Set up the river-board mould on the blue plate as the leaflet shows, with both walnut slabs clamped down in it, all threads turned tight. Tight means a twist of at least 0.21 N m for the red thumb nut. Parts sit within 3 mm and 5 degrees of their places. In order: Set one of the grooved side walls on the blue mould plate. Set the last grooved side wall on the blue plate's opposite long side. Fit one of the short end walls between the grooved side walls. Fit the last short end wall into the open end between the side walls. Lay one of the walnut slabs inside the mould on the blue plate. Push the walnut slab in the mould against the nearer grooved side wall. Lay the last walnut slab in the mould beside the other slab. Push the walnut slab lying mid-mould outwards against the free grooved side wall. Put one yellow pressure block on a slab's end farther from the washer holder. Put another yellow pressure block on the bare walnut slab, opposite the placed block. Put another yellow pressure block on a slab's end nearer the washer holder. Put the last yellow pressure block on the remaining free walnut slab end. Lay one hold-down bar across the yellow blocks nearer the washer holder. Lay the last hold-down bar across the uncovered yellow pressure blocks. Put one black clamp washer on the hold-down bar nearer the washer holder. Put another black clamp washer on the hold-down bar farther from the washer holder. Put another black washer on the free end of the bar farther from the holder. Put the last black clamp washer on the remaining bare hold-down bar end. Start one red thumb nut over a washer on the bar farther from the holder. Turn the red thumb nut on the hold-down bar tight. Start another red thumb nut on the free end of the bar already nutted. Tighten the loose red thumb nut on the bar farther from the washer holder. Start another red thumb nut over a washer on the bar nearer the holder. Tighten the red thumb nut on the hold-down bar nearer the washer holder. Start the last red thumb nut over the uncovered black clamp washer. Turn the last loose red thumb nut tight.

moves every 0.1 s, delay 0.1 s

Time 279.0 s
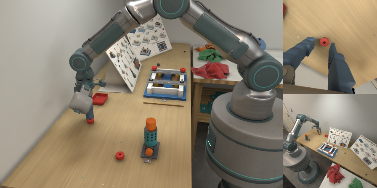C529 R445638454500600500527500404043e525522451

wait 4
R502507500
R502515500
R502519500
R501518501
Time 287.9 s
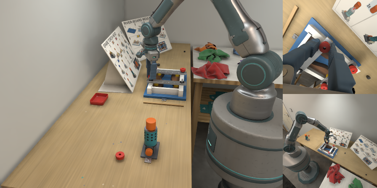C529 R511631540499600500482500598030e562503492

R507500497500554499500
R505500497500534499500
hold
hold
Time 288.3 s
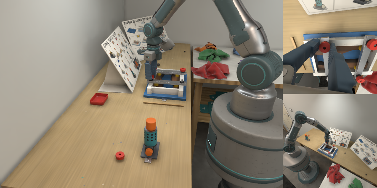C529 R514631540499600500552500585030e563502491

R500500499500500500500
hold
R500500499500500500510
R500500499500500500508
hold
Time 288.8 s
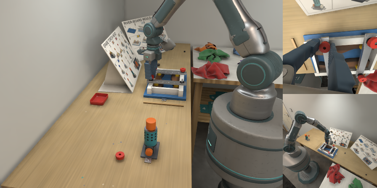C529 R514631540500600500553500585034e563502491

hold
R501499499500496500500
R498498501500475500500
R495498502500453500500
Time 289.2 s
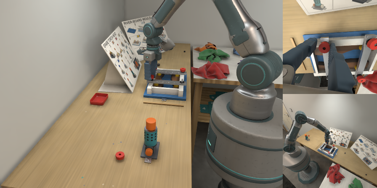C529 R514631540500600500547500588038e563502492

R493498501500443500500
R493498499500441500500
R493498496500441501500
R493498495500441501500
